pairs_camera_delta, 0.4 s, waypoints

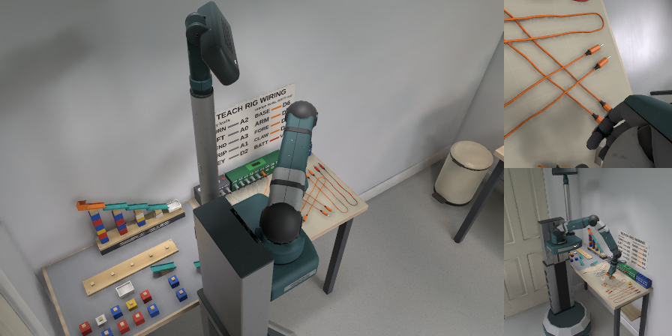R 152 95 1828, -56 50 66, 62 78 -6, 11, tips 17 28 106, 17 65 108, 6 43 74. Base. Camera 1449, 1 -70 -71

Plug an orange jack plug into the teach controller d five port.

position x=+1 y=+0 z=+1 rotation rx=-0.1 ry=-0.1 rz=+0.0 grip=+1 thumb thumb_x=+0 thumb_y=+0 thumb_z=+0 index index_x=+0 index_y=+0 index_z=-1 middle middle_x=+0 middle_y=+0 middle_z=-1 | base forward=+98 left=+0 turn_left=-0.1
